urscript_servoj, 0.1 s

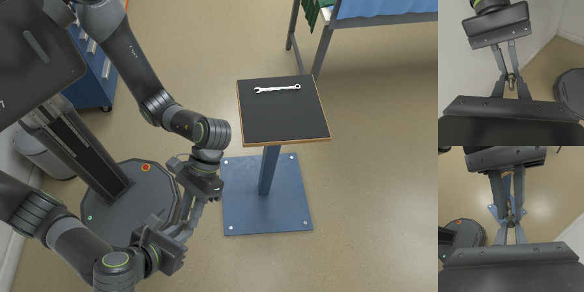R joints 34 -8 80 40 -102 100, 548 31 157, -7 70 -71, 97 20 11, 16. L joints 23 0 100 -137 97 -78, 542 56 175, 21 -69 -69, -94 4 -33, 25. Torso joints 819. Camera 751 -19 824, -38 35 -86, 74 67 -5
servoj([0.5905, -0.1483, 1.3917, 0.7021, -1.7843, 1.7505]) # right
rq_move(219) # right
servoj([0.4063, 0.0029, 1.7512, -2.3868, 1.7013, -1.3696]) # left
rq_move(197) # left
set_torso([0.819])

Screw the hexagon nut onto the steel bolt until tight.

servoj([0.5903, -0.1482, 1.3924, 0.7030, -1.7846, 1.7508]) # right
rq_move(254) # right
servoj([0.4036, 0.0010, 1.7570, -2.3902, 1.7021, -0.8670]) # left
